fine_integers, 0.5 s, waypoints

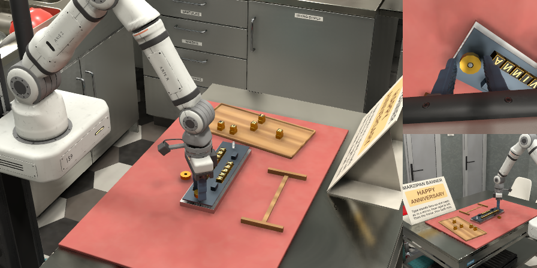R 553 -14 933, 1 0 -100, -64 77 -1, 37. Base. Camera 1153 -1273 1982, -36 77 -53, 91 41 -2
55257,-1425,93309,-10607,29479,-55,3713,0,0,0

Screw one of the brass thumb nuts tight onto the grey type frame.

55197,-1421,93370,-24949,19006,-136,3713,80,-4,4
